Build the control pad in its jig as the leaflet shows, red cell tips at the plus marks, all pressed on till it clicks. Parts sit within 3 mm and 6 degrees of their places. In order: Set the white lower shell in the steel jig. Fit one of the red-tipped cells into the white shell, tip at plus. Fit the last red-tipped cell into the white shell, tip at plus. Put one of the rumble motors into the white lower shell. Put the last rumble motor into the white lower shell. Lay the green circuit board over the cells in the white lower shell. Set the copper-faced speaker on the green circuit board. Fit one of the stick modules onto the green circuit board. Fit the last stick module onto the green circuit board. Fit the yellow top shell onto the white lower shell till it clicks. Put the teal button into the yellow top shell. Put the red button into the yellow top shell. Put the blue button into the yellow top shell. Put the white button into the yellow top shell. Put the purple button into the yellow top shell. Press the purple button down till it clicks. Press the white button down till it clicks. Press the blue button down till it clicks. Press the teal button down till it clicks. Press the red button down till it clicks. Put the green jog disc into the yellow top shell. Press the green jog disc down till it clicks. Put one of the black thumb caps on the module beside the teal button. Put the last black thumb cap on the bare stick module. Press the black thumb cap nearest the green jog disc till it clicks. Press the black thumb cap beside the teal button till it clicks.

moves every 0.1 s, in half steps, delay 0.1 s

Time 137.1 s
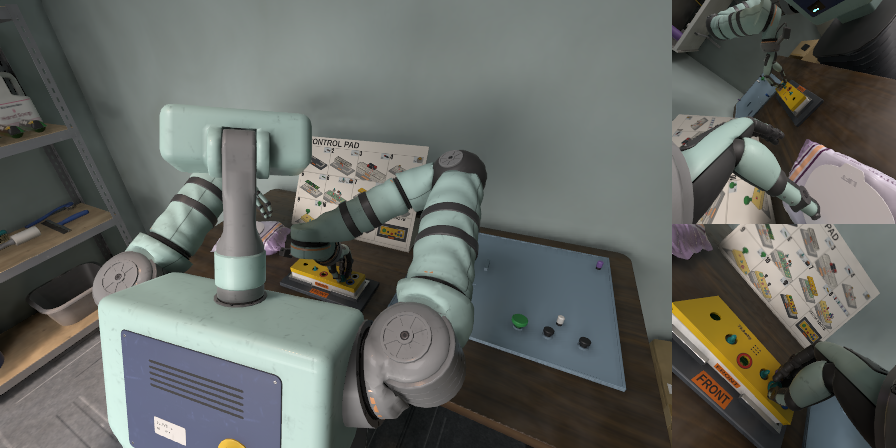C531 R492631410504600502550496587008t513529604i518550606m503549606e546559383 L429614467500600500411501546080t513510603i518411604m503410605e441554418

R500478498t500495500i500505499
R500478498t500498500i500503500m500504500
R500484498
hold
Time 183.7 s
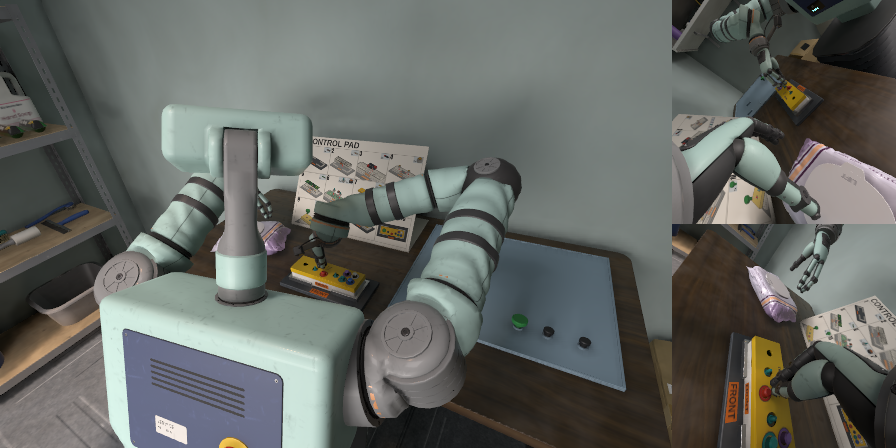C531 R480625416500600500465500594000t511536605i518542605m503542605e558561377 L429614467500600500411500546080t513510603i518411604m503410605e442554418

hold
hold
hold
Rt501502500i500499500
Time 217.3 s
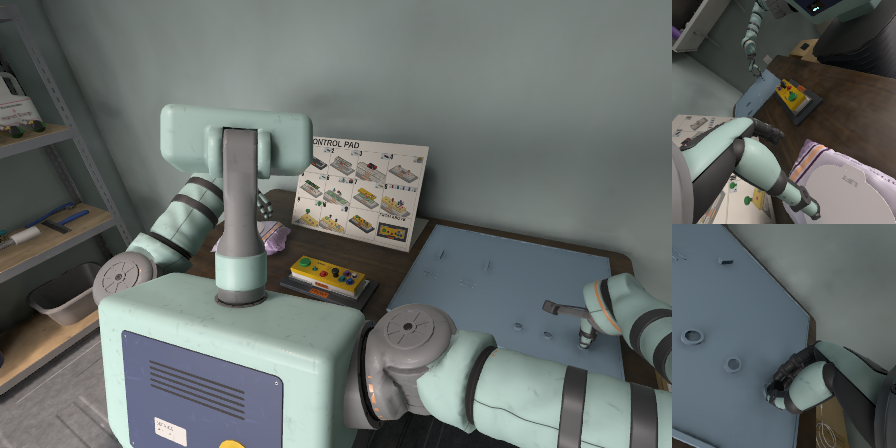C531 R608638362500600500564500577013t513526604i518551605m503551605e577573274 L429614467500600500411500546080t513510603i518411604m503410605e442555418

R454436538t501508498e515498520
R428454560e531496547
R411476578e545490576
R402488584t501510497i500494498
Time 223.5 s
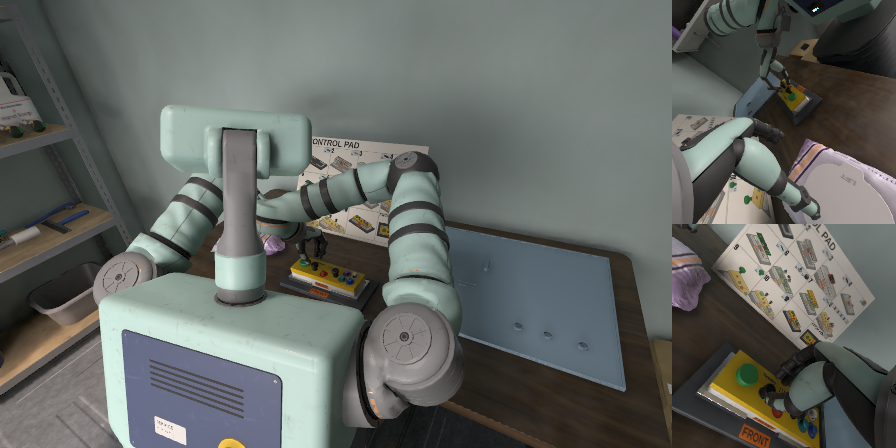C531 R475625422501600502564498577017t513524605i518554605m504554605e529560388 L429614467500600500411500546080t513510603i518411604m503410605e442554418

R500498498498500500500i500495500m500495500
R501496496498500502500t500504500i500495500m500495500
R499496496t500504500i500495500m500495500
Rt499505500i500495500m500495500
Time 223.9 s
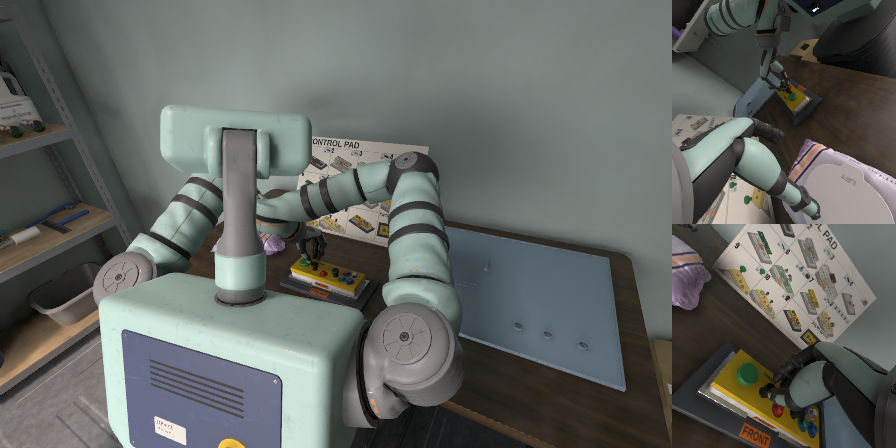C531 R474625422501600501564499577007t513529605i518549605m504549605e529561388 L429614467500600500411500546080t513510603i518411604m503410605e442554418

Rt499505500i500494500m500495500
Rt500505500m500496500
R501496496500500502500t500503499m500499499
R501498496t501508498i499494498m500497499
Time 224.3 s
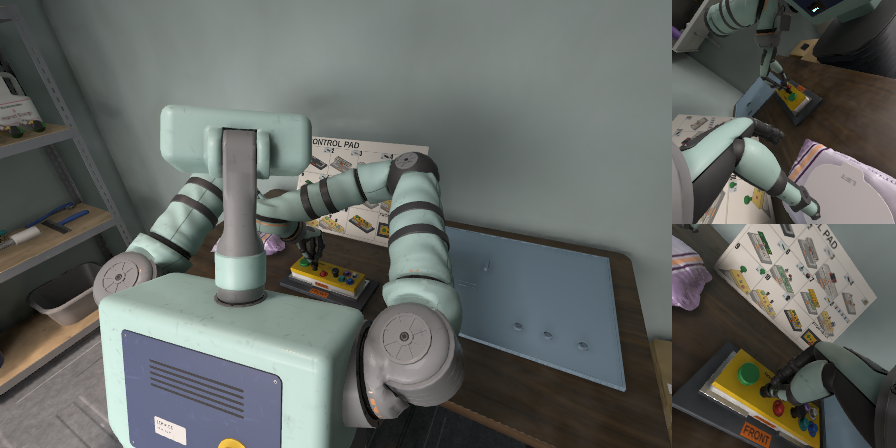C531 R474625421501600501564499577000t512534605i518544606m504543605e529561388 L429614467500600500411500546080t513510603i518411604m503410605e442554418

R500506498t501506498i499495498
R500516498t501505499
R500520498t501504499i500498499m500499500
R501518496t501504499
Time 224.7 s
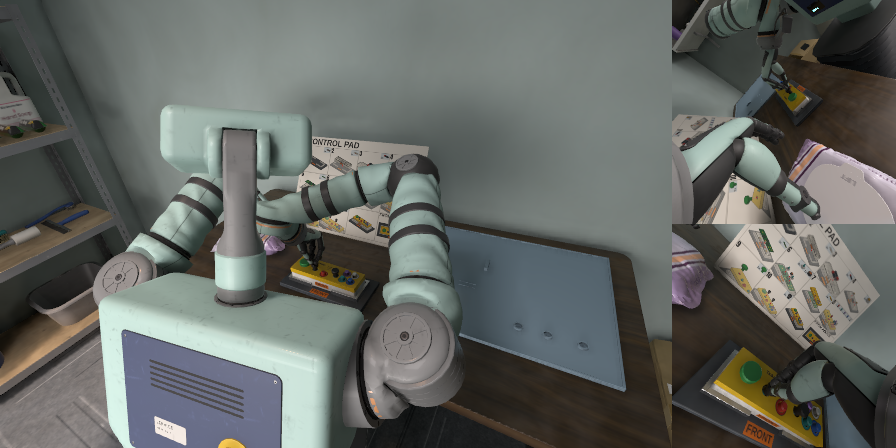C531 R474627421500600500564500577000t512535605i517541605m504541605e529562389 L429614467500600500411500546080t513510603i518411604m503410605e442554418

R501518496498498500500t501507498i500499500
R501514496t501509497i500498499m500500501
R501496496498500500500
R505482493m500499500
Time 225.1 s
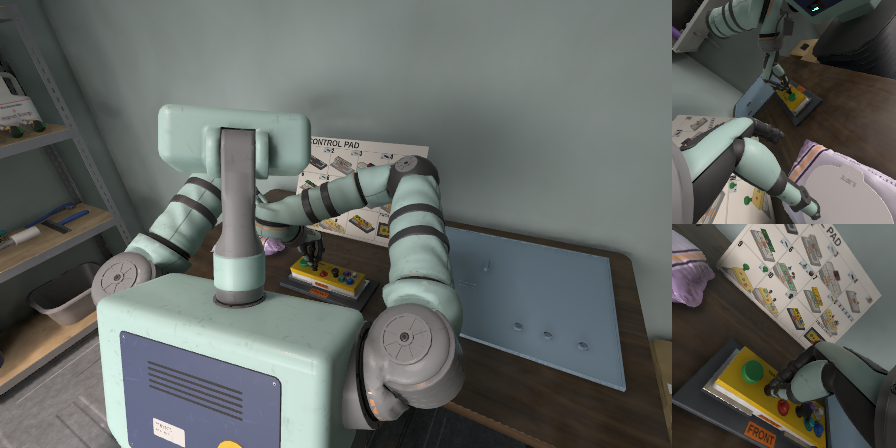C531 R474627421500600501564500577000t512534605i518541605m504540604e529562389 L429614467500600500411500546080t513510603i518411604m503410605e442555418

R527480482t502510497i499494498m500498499e531496493
R549486469t502510496i499493497
R560494463t501509497i499493498
R556496464t501507498i499494498m500498499
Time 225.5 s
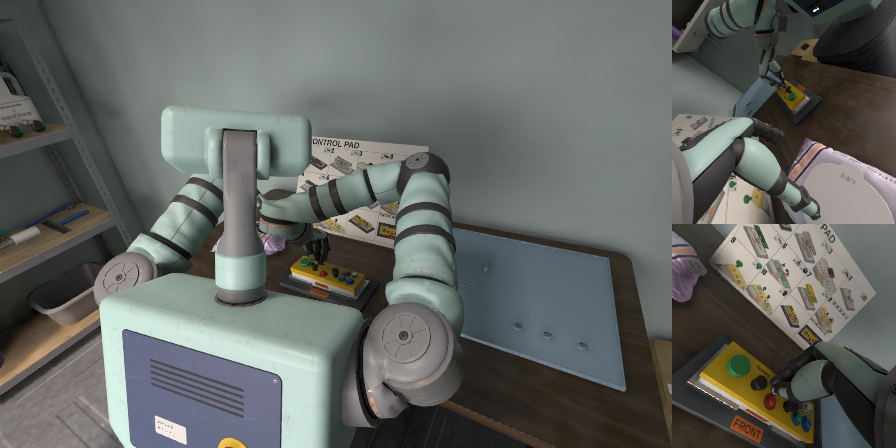C531 R479625418500600500564500577000t512536604i518542606m503541605e535561387 L429614467500600500411500546080t513510603i518411604m503410605e442554418

R534506477t502509497i499494498
R511516492t501506498i499495498m500499499
R500520498t501502500i499499500m500501500
R500520498
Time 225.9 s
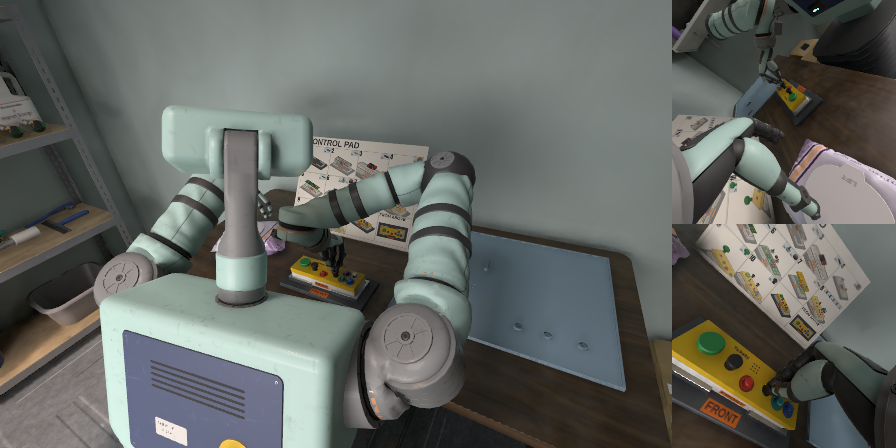C531 R487627413500600500564500577000t512536605i518542605m503541605e542561385 L429614467500600500411500546080t513510603i518411604m503410605e442554418

R500518498t501505499i500499500m500501501
R500514498
R500498498
R500480498
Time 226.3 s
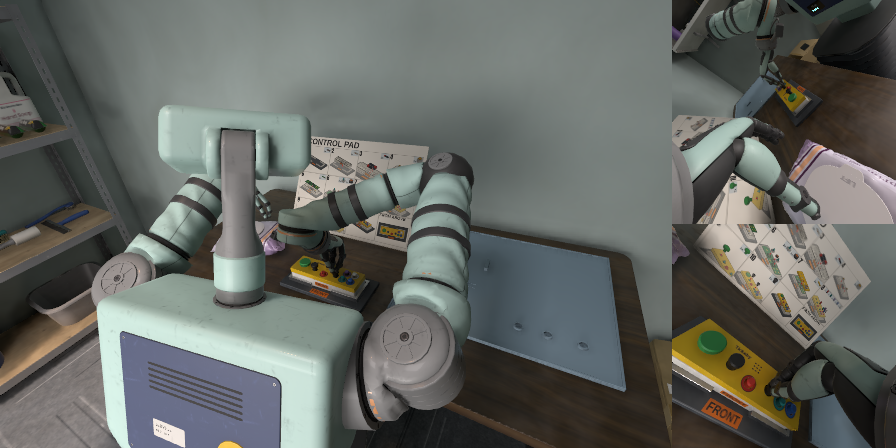C531 R487627414500600501564499577000t512535605i518541605m503540604e542561385 L429614467500600500411500546080t513510603i518411604m503410605e442555418

R500468498
R499466496t501503498
R499478496
Rt501504499
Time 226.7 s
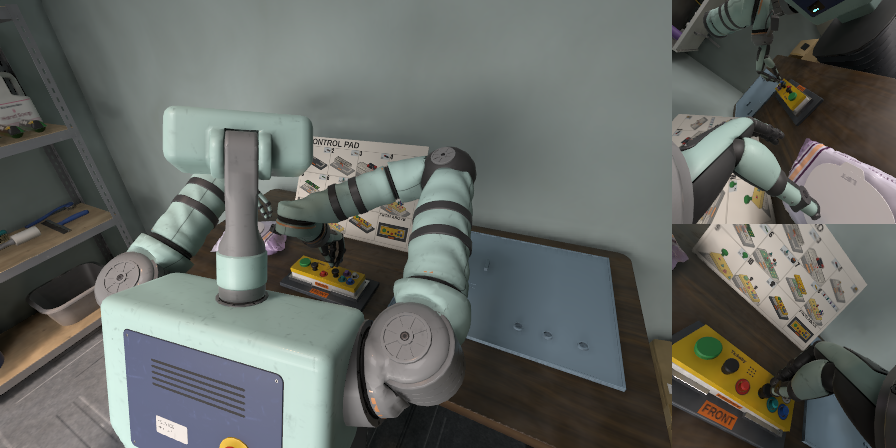C531 R487623414500600500564500577000t512536605i518543606m503542605e542558384 L429614467500600500411500546080t513510603i518411604m503410605e442554418

Rt501509498i499494498m500498499
R502498498
Rt501504499i499497499m500499499
Rt501502499i500499499
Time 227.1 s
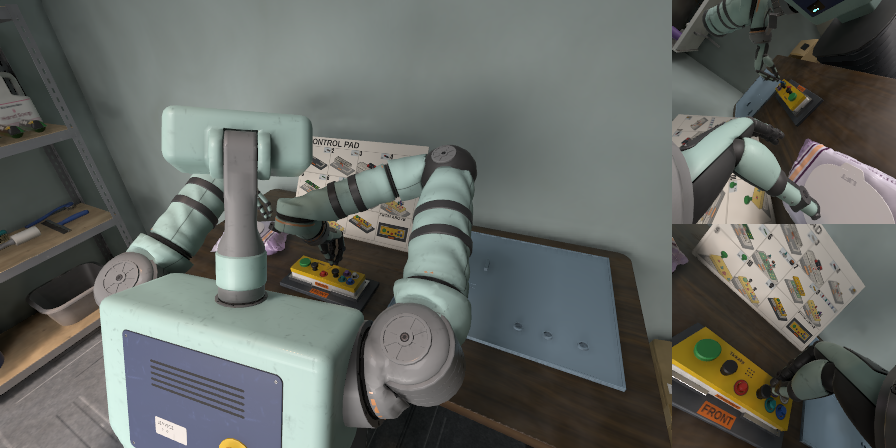C531 R487622414500600500564500577000t512537605i518542605m503542605e543557383 L429614467500600500411500546080t513510603i518411604m503410605e442554418

R499490496t501498499i500502500m500503500
R495480491t501489500i501514502m500512501
R492464487t501480500i501520501m500518501
R491446480t501480500i500522501m500519500e500480490
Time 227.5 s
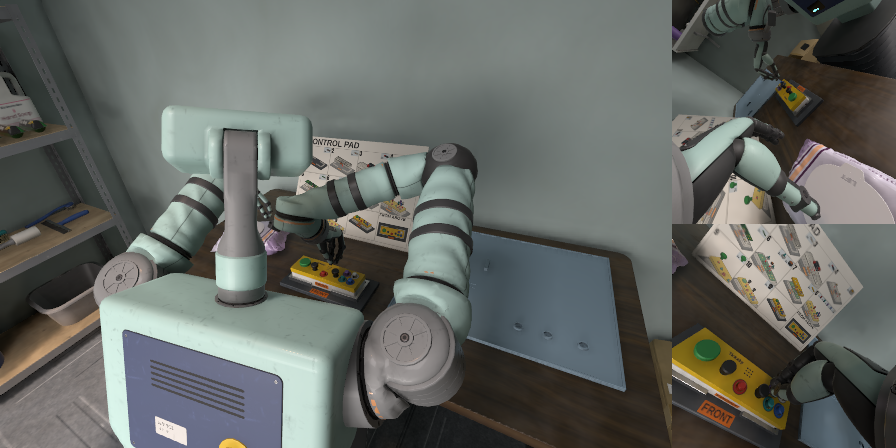C531 R487620413500600500564500577000t512533605i518543606m503545605e542556383 L429614467500600500411500546080t513510603i518411604m503410605e442554418

R489438476i499517498m500514499e498472486
R489436476i499508498e495464481
R491448480e496470483
R494464487e497486491
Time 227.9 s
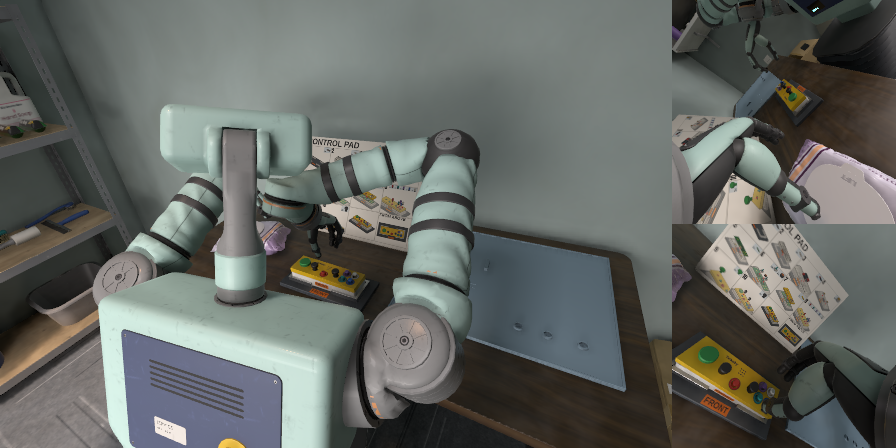C531 R485608409500600500564500577038t513514605i518566606m503564605e541548379 L429614467500600500411500546080t513510603i518411604m503410605e442554418

R497480493e502498498
hold
hold
hold
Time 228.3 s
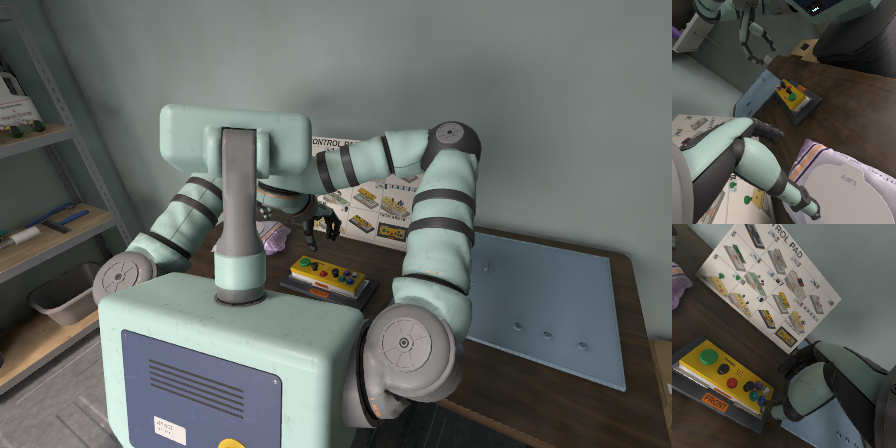C531 R484603407500600500564500577040t513513605i518566605m503566605e541546378 L429614467500600500411500546080t513510603i518411604m503410605e442554418

hold
hold
R498498498
hold
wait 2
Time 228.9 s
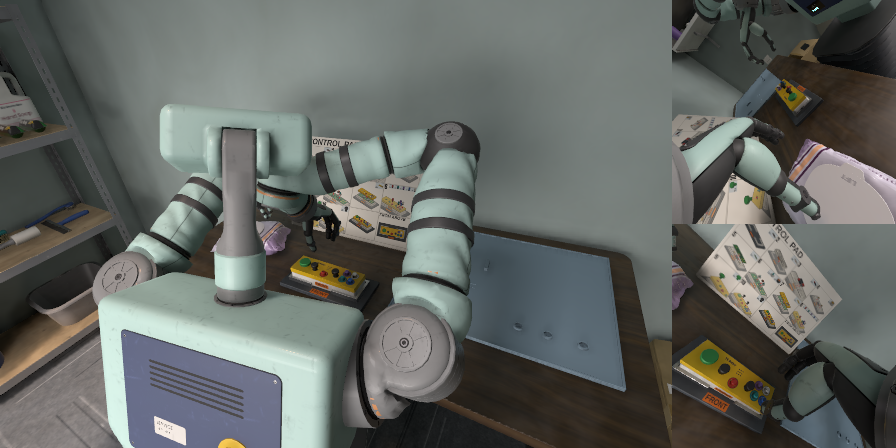C531 R483603407500600500564500577040t513513605i518566605m503566605e540546378 L429614467500600500411500546080t513510603i518411604m503410605e442554418

hold
hold
hold
hold
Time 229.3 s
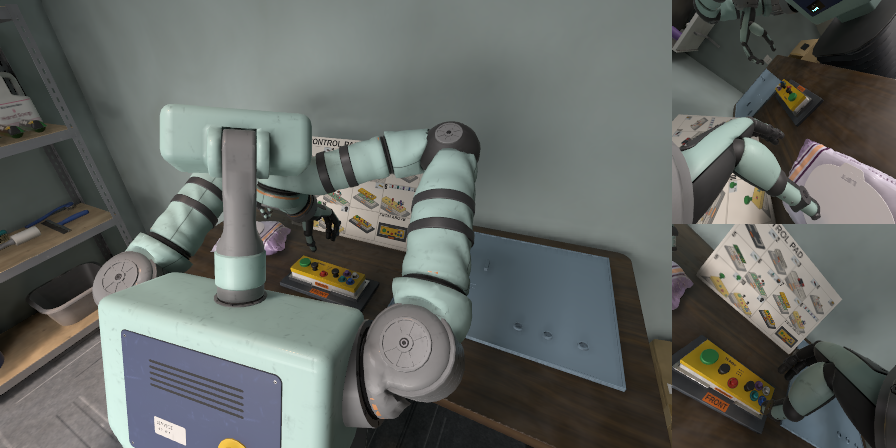C531 R483603407500600500564500577040t513513605i518566605m503566605e540546378 L429614467500600500411500546080t513510603i518411604m503410605e442554418

hold
hold
hold
hold
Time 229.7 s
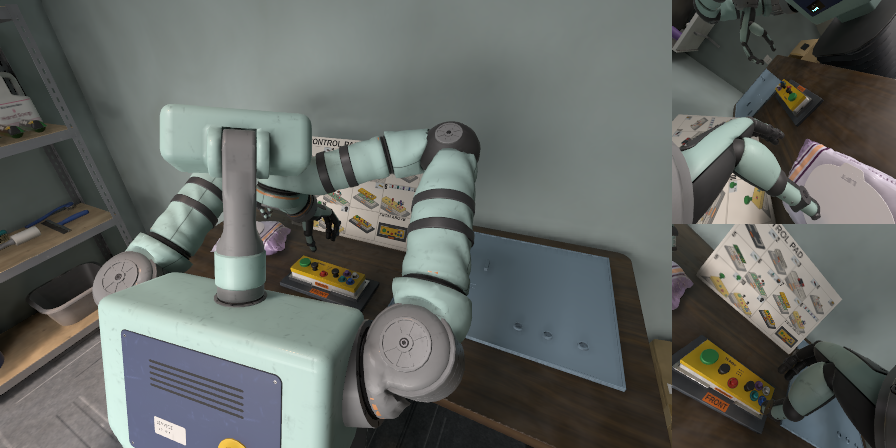C531 R483603407500600500564500577040t513513605i518566605m503566605e540546378 L429614467500600500411500546080t513510603i518411604m503410605e442554418

done
